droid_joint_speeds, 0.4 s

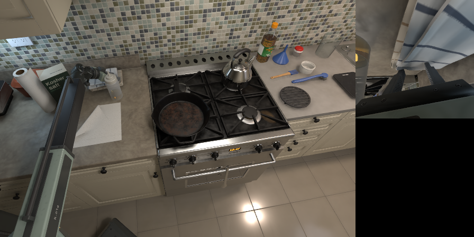R joints -42 376 -40 -60 59, 905 584 965, 75 -7 -66, 10 100 0, 55. Torso joints 634. Camera 325 -352 1857, 48 35 -80, 58 -82 -1

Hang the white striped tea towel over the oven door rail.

[0.00, 0.002, 0.00, -0.01, 0.00, 0.56, 0.000]
